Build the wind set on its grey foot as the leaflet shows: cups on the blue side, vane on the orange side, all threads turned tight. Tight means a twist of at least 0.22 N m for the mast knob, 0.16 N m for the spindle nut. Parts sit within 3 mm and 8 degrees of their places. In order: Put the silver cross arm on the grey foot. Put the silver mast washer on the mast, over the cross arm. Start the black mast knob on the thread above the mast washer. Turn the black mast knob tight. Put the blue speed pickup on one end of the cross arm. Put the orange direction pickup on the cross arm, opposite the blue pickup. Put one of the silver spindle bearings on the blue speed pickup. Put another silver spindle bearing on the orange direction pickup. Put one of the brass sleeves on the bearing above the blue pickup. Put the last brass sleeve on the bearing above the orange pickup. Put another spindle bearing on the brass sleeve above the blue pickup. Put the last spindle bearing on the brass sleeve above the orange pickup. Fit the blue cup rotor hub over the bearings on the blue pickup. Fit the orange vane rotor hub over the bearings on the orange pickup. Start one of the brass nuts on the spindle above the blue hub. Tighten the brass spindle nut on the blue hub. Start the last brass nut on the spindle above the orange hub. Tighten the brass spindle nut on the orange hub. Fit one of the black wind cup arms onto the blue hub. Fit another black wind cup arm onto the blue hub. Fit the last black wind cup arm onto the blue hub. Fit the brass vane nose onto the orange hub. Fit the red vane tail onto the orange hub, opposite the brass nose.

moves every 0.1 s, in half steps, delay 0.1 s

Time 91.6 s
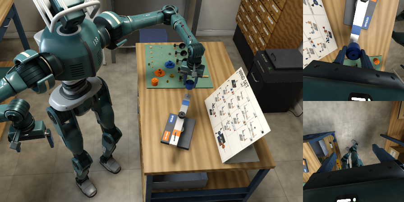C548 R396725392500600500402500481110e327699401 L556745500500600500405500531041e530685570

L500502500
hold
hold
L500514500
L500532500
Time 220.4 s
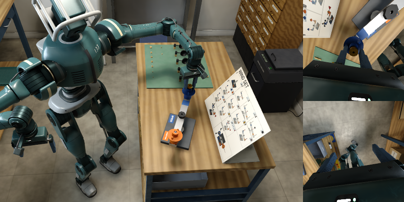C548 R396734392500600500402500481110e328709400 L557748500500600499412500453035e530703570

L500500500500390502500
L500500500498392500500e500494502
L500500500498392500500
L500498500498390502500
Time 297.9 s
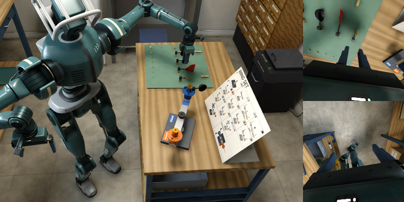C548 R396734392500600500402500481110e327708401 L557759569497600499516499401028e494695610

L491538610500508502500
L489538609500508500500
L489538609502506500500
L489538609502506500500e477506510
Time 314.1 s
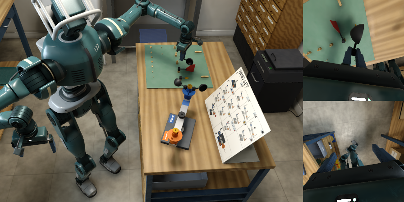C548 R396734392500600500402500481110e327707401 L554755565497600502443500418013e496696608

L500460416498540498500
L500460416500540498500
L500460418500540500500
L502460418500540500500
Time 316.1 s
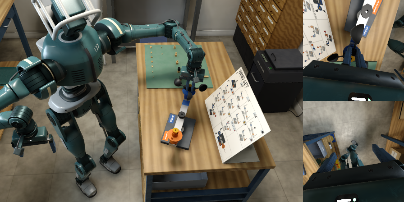C548 R396734392500600500402500481110e327707401 L555744491500600500402500521013e533700562

L502504504500502500500
L501510508500506500500
L501516512500506500500
L501516510500506500500
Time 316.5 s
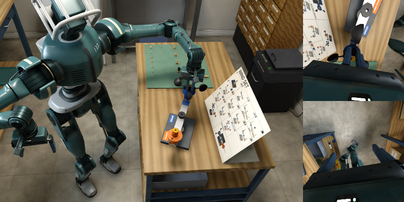C548 R396734392500600500402500481110e327707401 L555745492500600499403500523013e532701563

L499514506
L500512502
L500514500
L502514500
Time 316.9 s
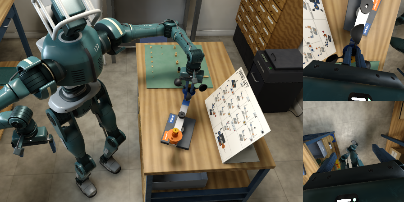C548 R396734392500600500402500481110e327707401 L555748493500600499403500525013e532702564

L500514500
L500512500
L500508500
hold
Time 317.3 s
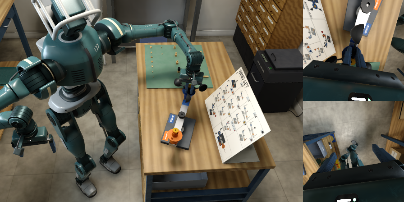C548 R396734392500600500402500481110e327707401 L555751493500600499403500525013e532703564

hold
hold
hold
hold
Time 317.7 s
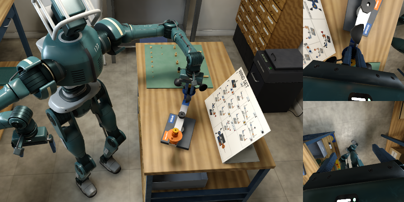C548 R396734392500600500402500481110e327707401 L555751493500600499403500525013e532703564

hold
hold
hold
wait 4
L500506500
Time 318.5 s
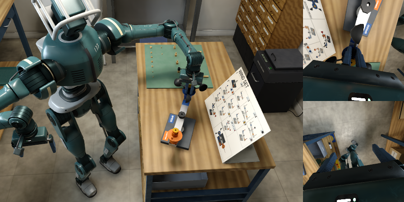C548 R396734392500600500402500481110e327707401 L555751493500600499403500525013e532703564

L500510502
L500512502502502500500
L500510502500506498500
L498508500500510498500
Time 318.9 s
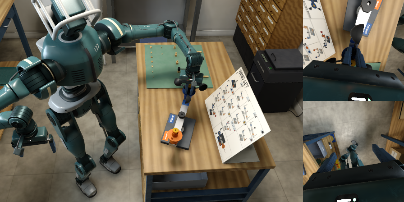C548 R396734392500600500402500481110e327707401 L555753493500600500403500526013e532703565

L498502502500512500500
hold
L500500500500502500512
hold
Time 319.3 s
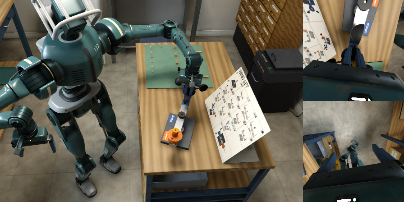C548 R396734392500600500402500481110e327707401 L555754493500600500405500532013e532703565

hold
hold
hold
hold
L500480500
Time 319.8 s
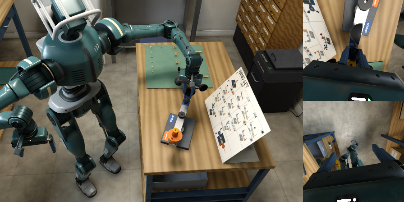C548 R396734392500600500402500481110e327707401 L555754493500600500405500532025e532703565

L500458502
L499438508500496500500
L498436516500486500503
L500456538500466500500
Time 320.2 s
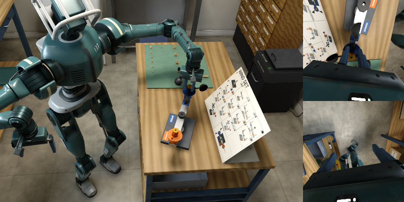C548 R396734392500600500402500481110e327707401 L555743495501600500404501528026e531700566

L500482560502450502500
L501496574502440502500
L500498576502436500500
L498500576502436500500
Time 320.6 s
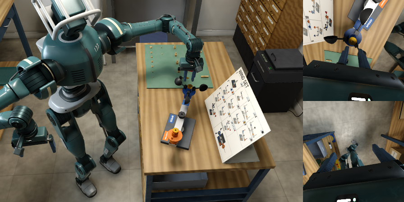C548 R396734392500600500402500481110e327707401 L555740509500600501401500487028e527699577

L498504576502436502500
L500518576500436502500
L502532579500436502500
L500550580502436502500
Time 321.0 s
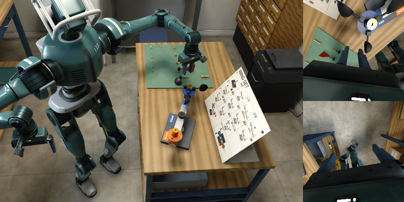C548 R396734392500600500402500481110e327707401 L555743525499600501417500444028e519699589

L500566580502438502500
L500576578502438502500
L500578580500438502500
L500580580500438502500e460494536
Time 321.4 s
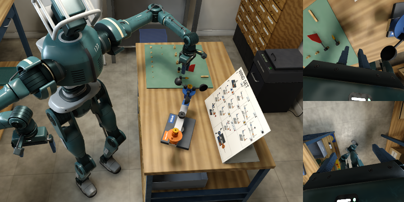C548 R396734392500600500402500481110e327707401 L555758541497600502451500413028e509697599

L500580580500438502500e465498533
L500576576500440502500
L503570573500444500500
L500554556500456500500
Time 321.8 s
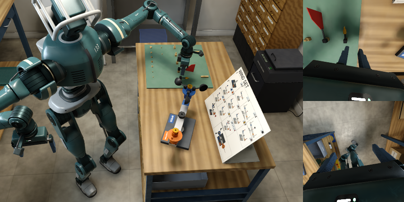C548 R396734392500600500402500481110e327708400 L555775558495600500492500400028e503696604

L500534536500472500500
L500516516500488500500
L500506504500496500500
hold
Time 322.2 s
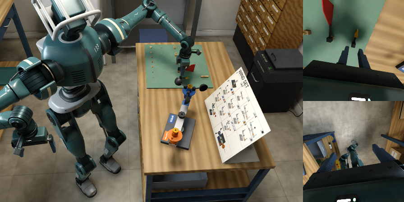C548 R396734392500600500402500481110e327708401 L555779563495600499506500400028e502696605

hold
L502512500
L502528500
L502542500
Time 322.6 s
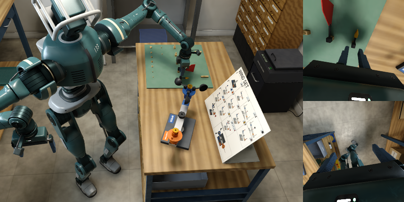C548 R396734392500600500402500481110e327708401 L555782563495600499506500400028e503696604

L502546500
L502538498
L500526500
L500512500500500500500
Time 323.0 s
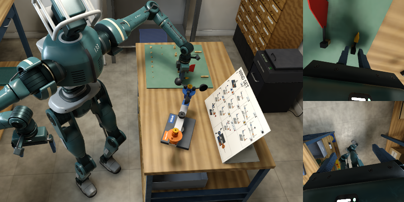C548 R396734392500600500402500481110e327708401 L555790562495600499506500400028e506697602

L500504500
hold
L500500500500500500472
hold
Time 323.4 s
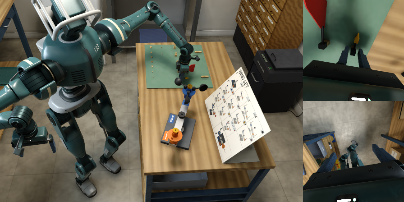C548 R396734392500600500402500481110e327708401 L555790562495600500506500400026e506698602

hold
hold
hold
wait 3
L500478500
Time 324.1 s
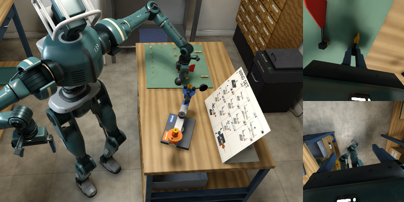C548 R396734392500600500402500481110e327708401 L555790563495600500506500400013e506697602

L498456496
L496432480500494500500
L494420459500490500500
L492414439500486500500
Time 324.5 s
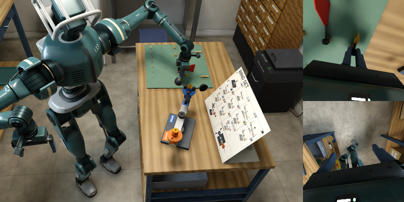C548 R396734392500600500402500481110e327708400 L554780560495600499508500400013e503696604

L489414429500484500500
L489414425500482500500
L489414425500482500500
L490416423498482500500
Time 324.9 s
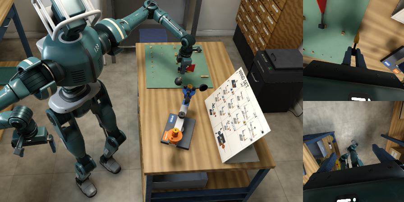C548 R396734392500600500402500481110e327708400 L553762545496600499520500402013e507697601

L490418423498482500500
L488424416500482500500
L489432410500480500500e556504443
Re496496502 L488450400500478500500e557498433
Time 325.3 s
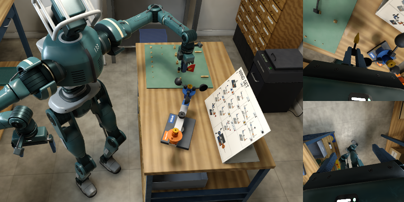C548 R396734392500600500402500481110e327707401 L550745528497600499533500406013e516699592

L487466394500476500500
L485482388500474500500
L485494386500474500500
L485498386498474500500
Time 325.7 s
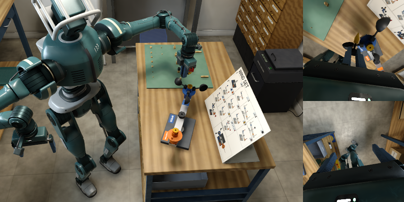C548 R396734392500600500402500481110e327707401 L548739506497600499549501413013e528699574

L485498386498474498500
L485498386498474498500
L485500386500474498500
L485502386500474500500e517494393
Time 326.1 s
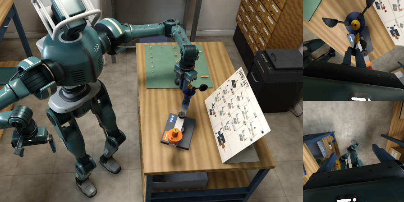C548 R396734392500600500402500481110e327707401 L545738482499600499565500424013e535699552

L485504386500474500500e509492394
L485506388500476500500e501494394
Re502506498 L485508388500476498500e493496393
L485508388500476498500e483498394
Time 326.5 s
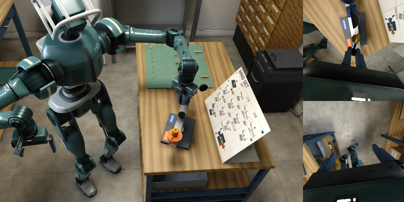C548 R396734392500600500402500481110e327707401 L541739458499600500577501437013e535698529

L487508392500478498500e474498397
L488516418498486500500e478502421
L493524449498494498500e485508452
L500518476e492508479
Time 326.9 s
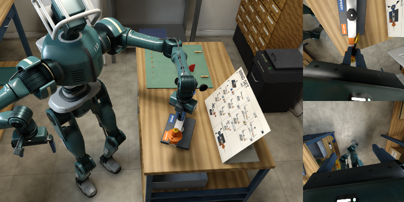C548 R396734391500600500402500481110e327707401 L538742439500600500585500448013e530698512

L501508492500500500500e497504492
Le500500500
hold
hold
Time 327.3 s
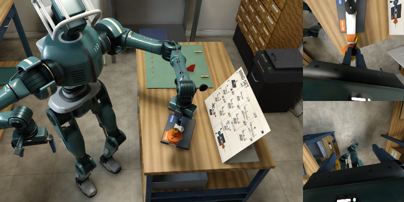C548 R396734392500600500402500481110e327707401 L538744437500600500585500448013e530698511

L498506498
L497514494
L493520491
L493520491
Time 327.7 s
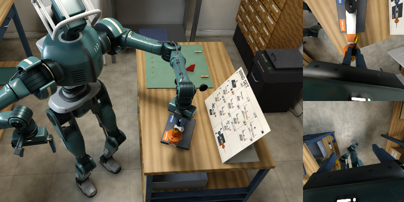C548 R396734392500600500402500481110e327707401 L538746436500600500585500448013e529699510

L495516493
L498514498
L500514500
L502514500
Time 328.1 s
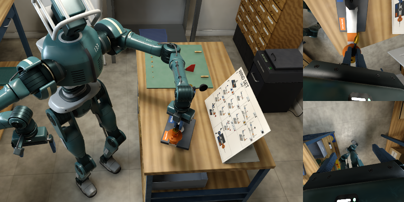C548 R396734392500600500402500481110e327707401 L537749435500600500585500448013e529701509

L502514500
L500512500
L500508500
hold
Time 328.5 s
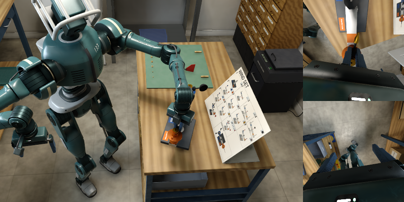C548 R396734392500600500402500481110e327707401 L537752435500600500585500448013e529702510

hold
hold
L500504500
L500508500
L500510500
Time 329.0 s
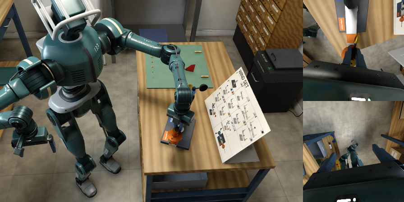C548 R396734392500600500402500481110e327707401 L537753435500600500585500448013e529703510

L500508500
hold
L500502500500500500512
hold
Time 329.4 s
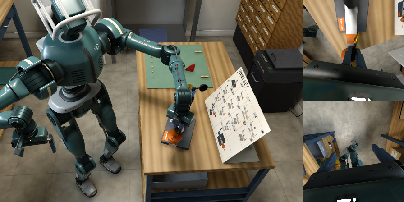C548 R396734392500600500402500481110e327707401 L537754435500600500585500448014e529703510

hold
hold
hold
hold
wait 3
